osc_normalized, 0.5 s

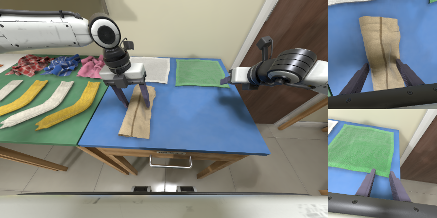R 563 -296 852, 70 -3 -71, -4 -100 0, 41. L 448 111 829, -1 -10 -99, -6 -99 10, 80. Base. Head 0 52. Camera 145 0 1177, 62 0 -78, 0 -100 0

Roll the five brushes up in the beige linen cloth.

[-0.310, 0.212, 0.144, -0.067, 0.173, 0.290, 0.41, 0.027, -0.012, 0.195, 0.113, 0.004, 0.329, -0.13, 0.000, 0.000, 0.000, 0.000, 0.000]
